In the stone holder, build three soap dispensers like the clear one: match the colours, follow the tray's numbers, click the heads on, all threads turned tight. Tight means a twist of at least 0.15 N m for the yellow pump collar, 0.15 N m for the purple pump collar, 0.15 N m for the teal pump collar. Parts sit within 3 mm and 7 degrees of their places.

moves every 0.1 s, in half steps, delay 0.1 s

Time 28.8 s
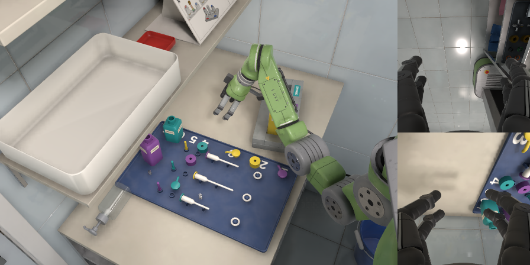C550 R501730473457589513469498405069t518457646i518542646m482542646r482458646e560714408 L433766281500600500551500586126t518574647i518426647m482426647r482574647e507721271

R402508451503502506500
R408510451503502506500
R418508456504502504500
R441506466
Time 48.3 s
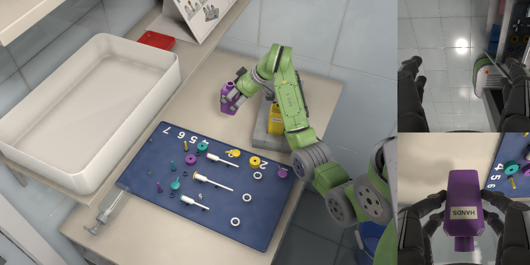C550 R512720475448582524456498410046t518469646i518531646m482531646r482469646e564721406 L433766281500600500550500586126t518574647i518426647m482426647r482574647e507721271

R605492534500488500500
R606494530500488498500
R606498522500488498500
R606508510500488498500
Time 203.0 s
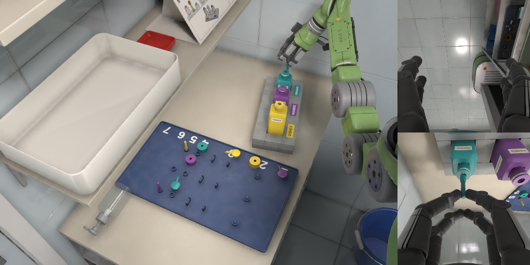C550 R558709508451586513474499404003t518490647i518509647m482507646r482494646e588680427 L433747281500600500551500586126t518574647i518426647m482426647r482574647e507703271

hold
hold
hold
R500496496
R499496494
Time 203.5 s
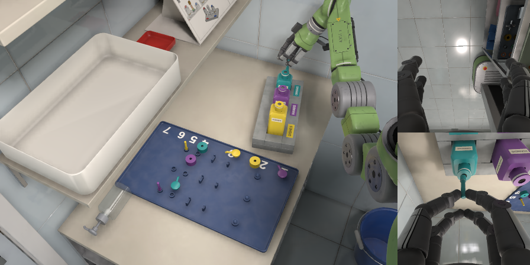C550 R558709508452587513473500404003t518490647i518509647m482507646r482494646e588681427 L433747281500600500551500586126t518574647i518426647m482426647r482574647e507703271

hold
hold
hold
R496504498
R492508497
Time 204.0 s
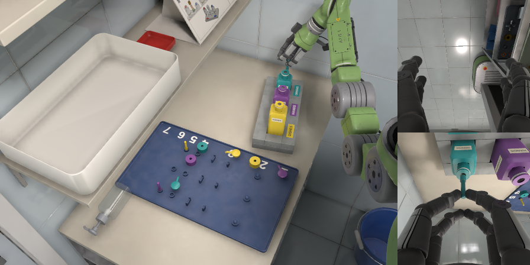C550 R557709508452587513473500404003t518490647i518509647m482507646r482494646e587681427 L433747281500600500551500586126t518574647i518426647m482426647r482574647e507703271

R494510497
R498508498
R500504496
hold
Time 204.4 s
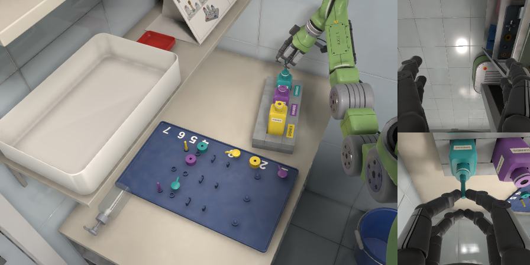C550 R556711508452587513473500404003t518490647i518509647m482507646r482494646e587682427 L433747281500600500551500586126t518574647i518426647m482426647r482574647e507703271

hold
hold
Rt500503499i500495498m500498499r500502499
Rt500501500i500498500m500499500r500501500
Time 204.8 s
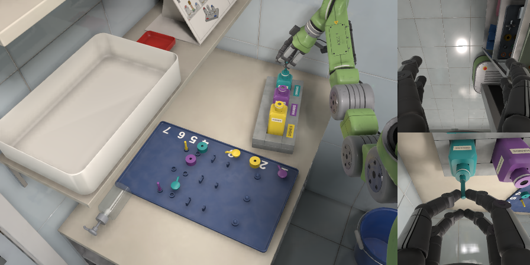C550 R556712508452587513473500404003t518490647i518509647m482507646r482494646e587682427 L433747281500600500551500586126t518574647i518426647m482426647r482574647e507703271

Rt500499500i500501500m500501500r500499500
Rt500499500m500501500r500499500
Rt500498500i500502500m500502500r500498500
Rt500498500i500503500m500503500r500497500
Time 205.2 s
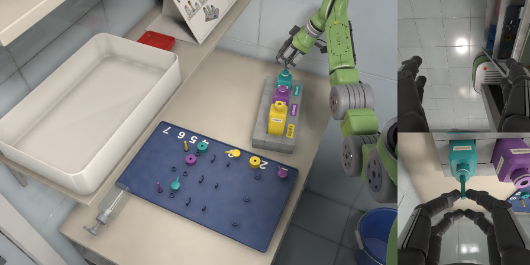C550 R556712508452587513473500404006t518488647i518511648m482508647r482492647e587682427 L433747281500600500551500586126t518574647i518426647m482426647r482574647e507703271

Rt500495500i500506500m500507500r500493500
Rt500496499i500505499m500507500r500493500
Rt500498499
hold
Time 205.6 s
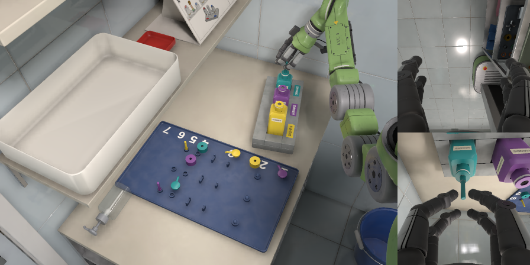C550 R556712508452587513473500404016t518484647i518516647m482514646r482486647e587682427 L433747281500600500551500586126t518574647i518426647m482426647r482574647e507703271

R500498498t500498500i500502500m500503500r500497500
R500504498498500496500t500492500i500507500m500508500r500492500
R502510496499500492500t500487500i500513500m500513500r500487500
R502512496497500488500t500484500i500517500m500517500r500483500
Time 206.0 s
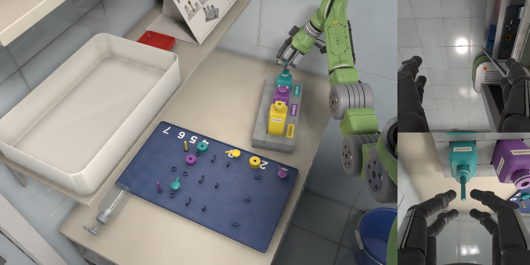C550 R556713508453588513473500404025t518479647i518520647m482520647r482480647e587682427 L433747281500600500551500586126t518574647i518426647m482426647r482574647e507703271

R502514496497500488500t500483500i500518500m500519500r500481500
R502516496497500488500t500487500i500514500m500514500r500485500e488488503
R502518496497500488500m500509500r500491500e488490503
R502516496497500486500e488490505
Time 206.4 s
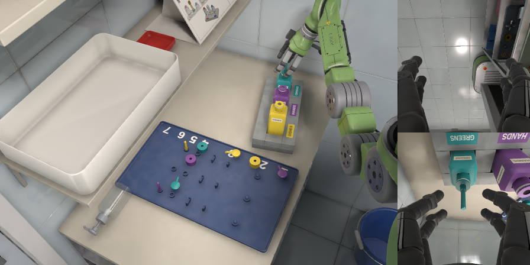C550 R557716508461592510473500404063t518460647i518539647m482539647r482461647e584681427 L433747281500600500550500586126t518574647i518426647m482426647r482574647e507702271

R502518496497500486500e486494505
R502516498497500488500
R502516496497500488500
R502516496497500488500
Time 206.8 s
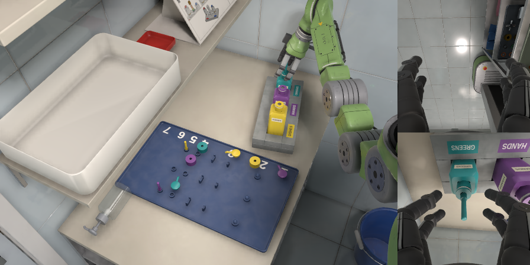C550 R558721508470595508473500404066t518459647i518541647m482541647r482459647e582679428 L433747281500600500551500586126t518574647i518426647m482426647r482574647e507702271

R502516496497500488500
R504516496497500486500
R502516496495500486500
R502524496494500481500
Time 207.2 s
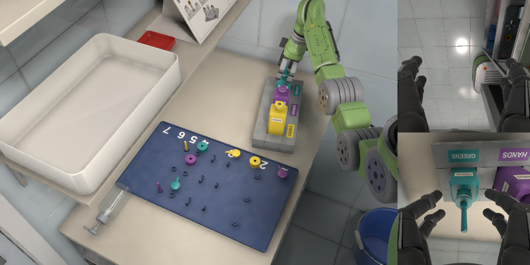C550 R559725508480598506474500404066t518459647i518541647m482541647r482459647e579678428 L433747281500600500551500586126t518574647i518426647m482426647r482574647e507702271

R504532496494500477500
R504540496494500475500
R502540496496500478500
R502534496497500486500
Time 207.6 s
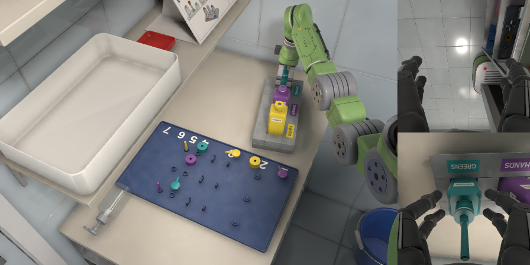C550 R560733507496600500473499404067t518458647i518541647m482541647r482459647e575675430 L433747281500600500551500586126t518574647i518426647m482426647r482574647e507702271

R500528496
R502524496
R503532494
R500536496
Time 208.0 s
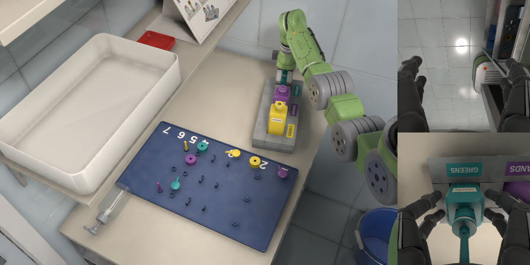C550 R560737507500600500474501404067t518458647i518541647m482541647r482459647e573675431 L433747281500600500550500586126t518574647i518426647m482426647r482574647e507702271

R500536498
R502528496
R503526492
R503516494
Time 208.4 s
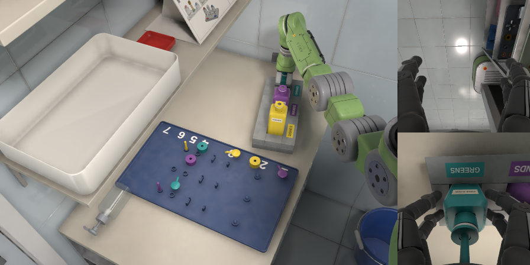C550 R560739508500600501473501404067t518458647i518541647m482541647r482459647e573676432 L433747281500600500551500586126t518574647i518426647m482426647r482574647e507702271

R503504494
R502480496
R502452496
R502430496
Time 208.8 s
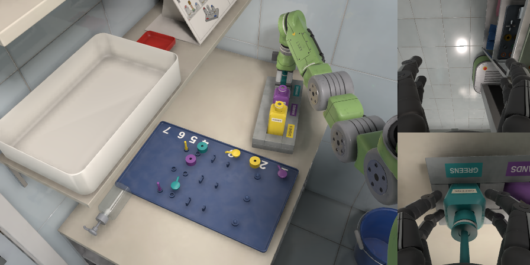C550 R560737508500600500474500404067t518458647i518541647m482541647r482459647e573676431 L433747282500600500551500586126t518574647i518426647m482426647r482574647e507702271

R503428494
R501444494
R500464496
R500484496
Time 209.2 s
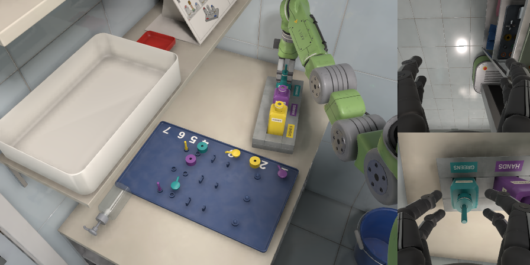C550 R560724507500600500473500404067t518458647i518541647m482541647r482459647e573670431 L433747281500600500550500586126t518574647i518426647m482426647r482574647e507702271

hold
hold
hold
hold
hold
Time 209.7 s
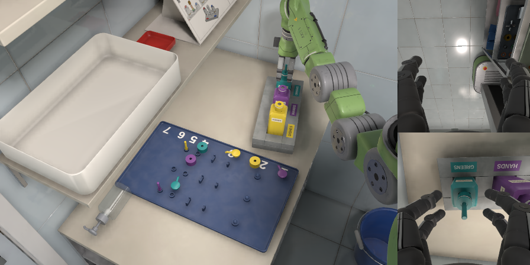C550 R560723507500600500473500404067t518458647i518541647m482541647r482459647e573668432 L433747281500600500551500586126t518574647i518426647m482426647r482574647e507702271

hold
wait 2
R500486496
R501470494
R503450494
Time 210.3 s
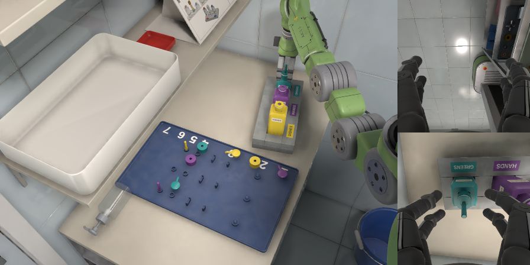C550 R560722507500600500473500404067t518458647i518541647m482541647r482459647e573668432 L433747281500600500551500586126t518574647i518426647m482426647r482574647e507702271

R501440494t500503500i500497500m500497500r500503500e498470504
R493444489t500509500i500492500m500492500r500508500
R482458480502500502500t500512500i500488500m500488500r500512500
R463476462501500506500t500512500i500488500m500488500r500512500
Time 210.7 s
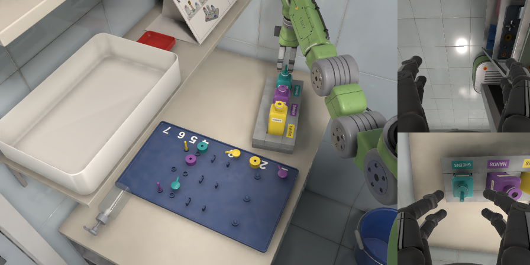C550 R558710506499600501473501404052t518466647i518535647m482535647r482465647e572662431 L433747281500600500550500586126t518574647i518426647m482426647r482574647e507702271

R447492447501500508500t500512500i500488500m500488500r500512500
R434504436501500508500t500512500i500487500m500488500r500512500
R426512429501500510500t500508500i500491500
R423520425501500510500t500508497i500488496m500488496r500512496
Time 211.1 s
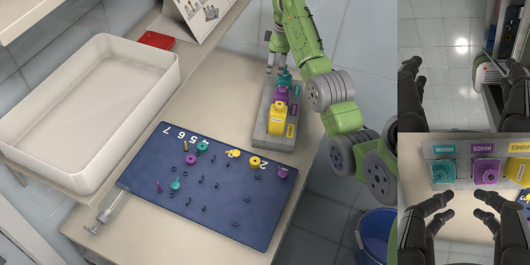C550 R546710495494600502473501404027t518479647i518522647m482523647r482477647e569669424 L433747281500600500550500586126t518574647i518426647m482426647r482574647e507702271

R421520424501500510500t500502500i500498500m500498500r500502500e477544446
R420522426501500510500t500502500i500496499m500496499r500504499e479540448
R422522427501500512500t500512496i500483494m500483494r500517494e479540446
R423522425501500512500t500500501i500500501m500500501r500500501e480548450 Le498500500
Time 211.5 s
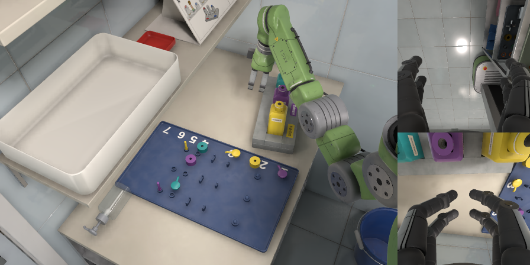C550 R529714480487599504473501404016t518484646i518516646m482516646r482484646e565679412 L433747281500600500551500586126t518574647i518426647m482426647r482574647e507702271

R422520427501500510500t500505499i500494498m500494498r500506498
R422522427501500510500t500494503i500509504m500508504r500492504
R422520429503500512500m500505502r500495502
R424522429503498510500i500506502
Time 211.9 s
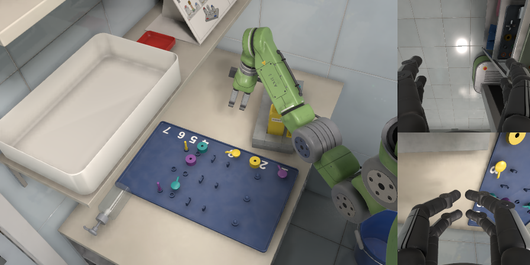C550 R512719464479598506473500404009t518487646i518512645m482512645r482488645e560689401 L433747281500600500551500586126t518574647i518426647m482426647r482574647e507702271

R424522429501498510500
R424520429501500512500
R424520429501500512500
R424522429503500510500
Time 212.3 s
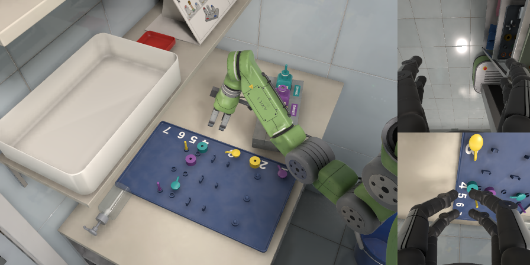C550 R495724449471595508473500404015t518484647i518516647m482515646r482485646e556699392 L433747281500600500551500586126t518574647i518426647m482426647r482574647e507702271

R424522427503500510500
R424520427503500512500
R424520429503500512500
R424522429503500512500
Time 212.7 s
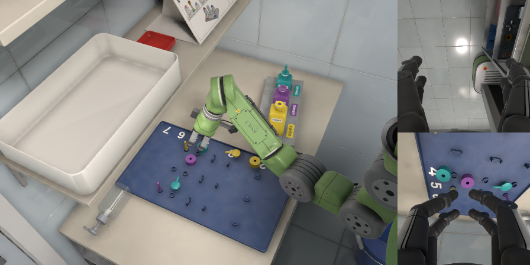C550 R478729434464593510473500404016t518484647i518516647m482516646r482484646e552707384 L433747281500600500551500586126t518574647i518426647m482426647r482574647e507702271

R424520431503498510500
R424520429501498510500
R426520431501500512500
R432520435503500512500
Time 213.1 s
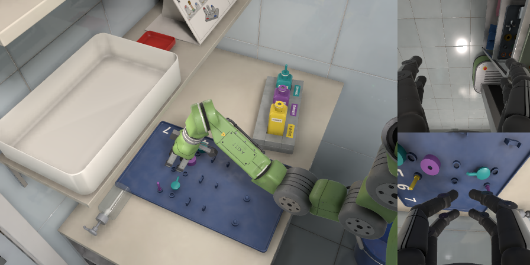C550 R461733419458590512473500404016t518484647i518516647m482516646r482484646e547712377 L433747281500600500551500586126t518574647i518426647m482426647r482574647e507702271

R441516442503500510500
R457510460501500508500
R474506476
R491504489
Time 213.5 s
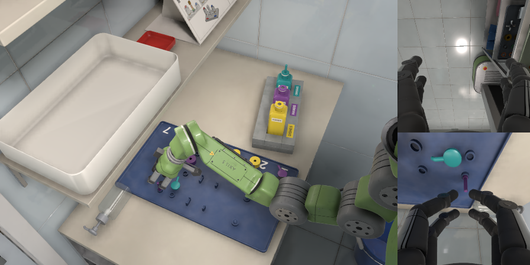C550 R449736408452587513473500404016t518484647i518516647m482516646r482484646e544714372 L433747281500600500551500586126t518574647i518426647m482426647r482574647e507702271

hold
hold
hold
hold
R502498502
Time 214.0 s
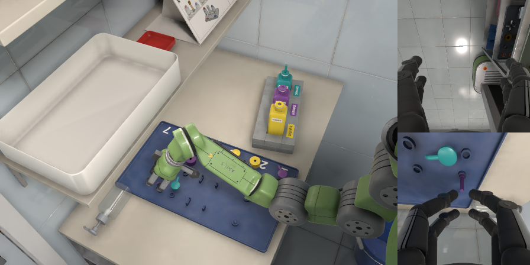C550 R449737407452587513473500404016t518484647i518516647m482516646r482484646e543715371 L433747281500600500551500586126t518574647i518426647m482426647r482574647e507702271

R504500504
hold
R504498502
hold
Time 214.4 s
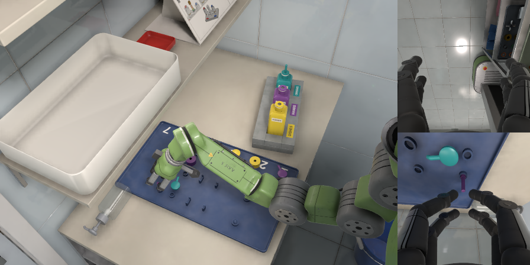C550 R449737408452587513473500404016t518484647i518516647m482516646r482484646e543715372 L433747281500600500550500586126t518574647i518426647m482426647r482574647e507702271

R502498500
R500500500
R498506500
R494512501
R488522505
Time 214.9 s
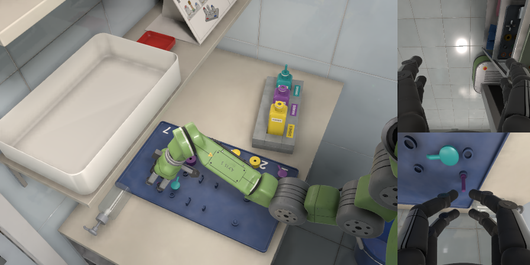C550 R448738408452587513473500404016t518484647i518516647m482516646r482484646e543715372 L433747281500600500551500586126t518574647i518426647m482426647r482574647e507702271

R486526505
R490522503
R494512501
R498506502
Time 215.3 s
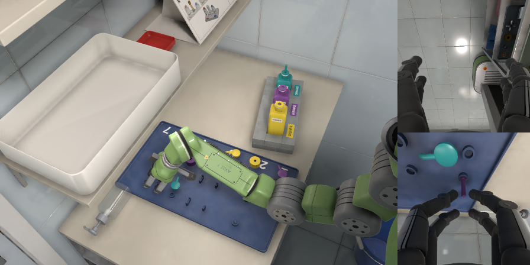C550 R445743409452587513473500404016t518484647i518516647m482516646r482484646e542715372 L433747281500600500551500586126t518574647i518426647m482426647r482574647e507702271

hold
hold
Rt500505500i500496500m500497500r500504500
Rt500506500i500495500m500495500r500505500
Rt500506500i500495500
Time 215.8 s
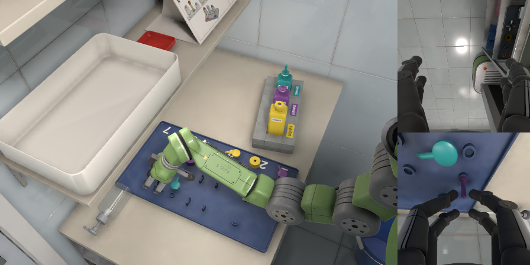C550 R445744409452587513473500404012t518487647i518514647m482514646r482486647e541715372 L433747281500600500551500586126t518574647i518426647m482426647r482574647e507702271

Rt500506500i500495500m500495500r500505500
Rt500506500i500495500m500495500r500505500
Rt500501500i500499500m500495500r500505500
Ri500500499m500495500r500505500
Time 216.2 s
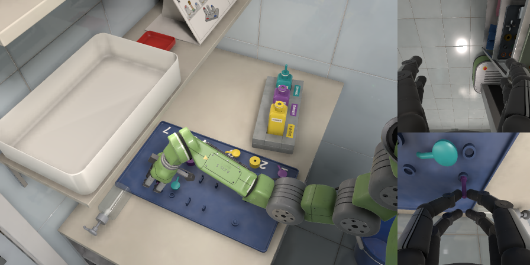C550 R445743409452587513473500404004t518492648i518512647m482509647r482491647e542715372 L433747281500600500551500586126t518574647i518426647m482426647r482574647e507702271

Rt500505497i500493497m500497498r500503498
Rt500507497i500492497m500496497r500504497
hold
hold
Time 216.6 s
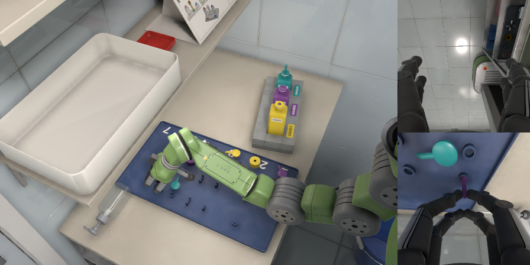C550 R445744409452587513473500404003t518492647i518511647m482507646r482494646e542715372 L433747281500600500551500586126t518574647i518426647m482426647r482574647e507702271

R504486500m500497499r500503499
R506472501
R519460510
R534454523
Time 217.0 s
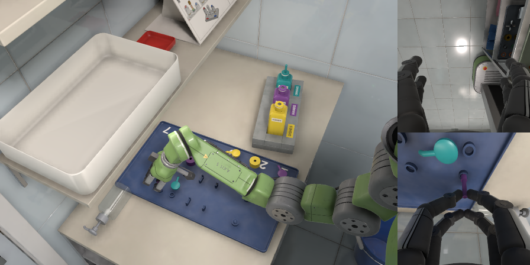C550 R445741409452587513473500404003t518493647i518511647m482507646r482494646e541714372 L433747281500600500551500586126t518574647i518426647m482426647r482574647e507702271

R557452539
R574456551
R585464556
R587466558
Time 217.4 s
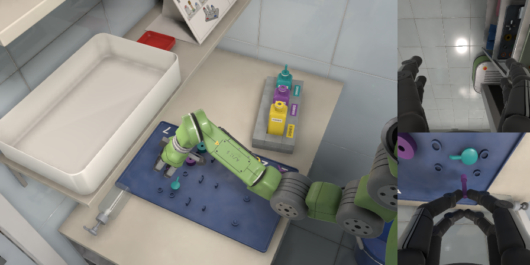C550 R458730418452587513473500404003t518493647i518511647m482507646r482494646e548714376 L433747281500600500551500586126t518574647i518426647m482426647r482574647e507702271

R587470560
R589470560
R589472560
R589472560
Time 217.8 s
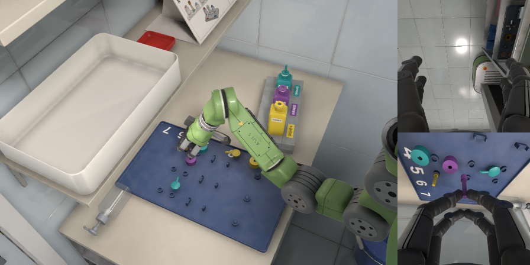C550 R474725429451586513473500404003t518493647i518511647m482507646r482494646e554713380 L433747281500600500550500586126t518574647i518426647m482426647r482574647e507702271

R589470560
R589470558
R587472558
R587470558
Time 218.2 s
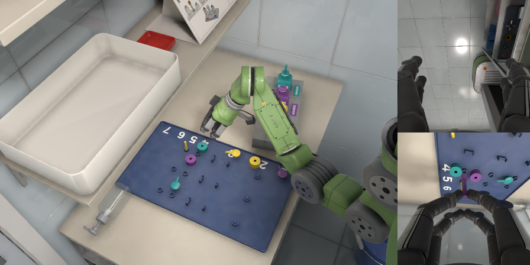C550 R495718444452587513473499404003t518493647i518511647m482507646r482494646e563709387 L433747281500600500550500586126t518574647i518426647m482426647r482574647e507702271

R587470558
R587470560e531468531
R587472560
R589470558
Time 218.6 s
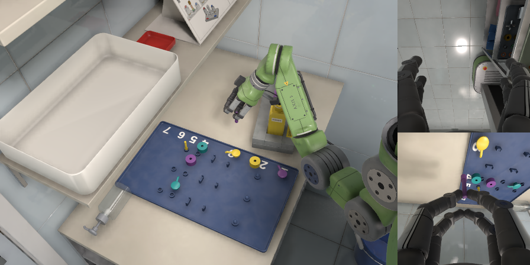C550 R511713455452587513473499404003t518493647i518511647m482507646r482494646e568705392 L433747281500600500551500586126t518574647i518426647m482426647r482574647e507702271

R587472556
R587472558
R587474558
R587476558
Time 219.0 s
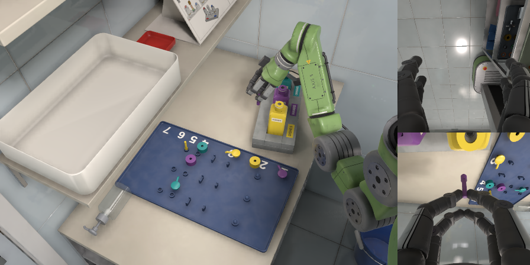C550 R530707468452587513474499404003t518493647i518511647m482507646r482494646e575697400 L433747281500600500551500586126t518574647i518426647m482426647r482574647e507702271

R581486554
R574494547
R553500533
R532500521
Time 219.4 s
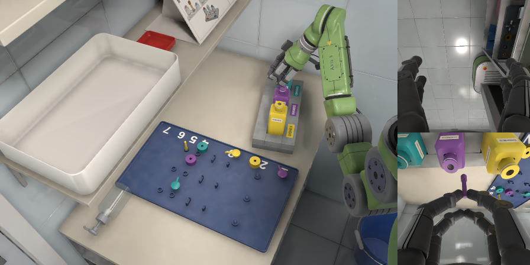C550 R547704480452587512474499404003t518493647i518511647m482507646r482494646e583690407 L433747281500600500551500586126t518574647i518426647m482426647r482574647e507702271

R513500507
R504498500
hold
hold
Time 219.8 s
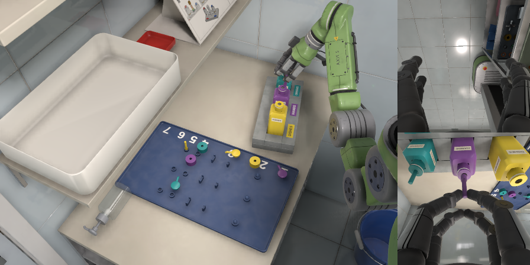C550 R551704484452587513473499404003t518493647i518511647m482507646r482494646e584689409 L433747281500600500551500586126t518574647i518426647m482426647r482574647e507702271

hold
hold
R500498496
R499498494
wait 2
